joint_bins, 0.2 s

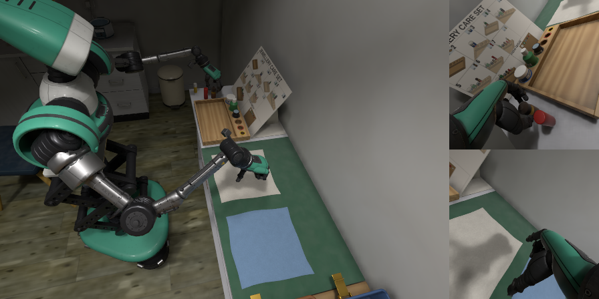R joints 49 36 -22 91 39 -81 13, 619 -273 133, 0 -1 -100, 99 11 0, 72, tips 15 -12 123, 15 105 124, 6 44 75, -10 40 66, -22 39 60. L joints 45 50 -24 73 76 -68 -37, 593 384 59, 0 -1 -100, -82 57 -1, 32, tips 15 -25 124, 23 -73 125, 6 -72 125, -10 -40 65, -21 -39 59. Torso joints 241. Base. Camera 373 -729 863, 18 62 -76, 98 -22 5

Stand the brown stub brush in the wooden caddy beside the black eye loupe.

128 128 128 128 128 128 128 191 128 128 128 128 128 128 128 128 128 128 128 128 128 128 128 128 128 128 128 128 128 128 106 128 129 128 128 128 128 128 128 128 128 128 128 128 128 128 128 128 128 128
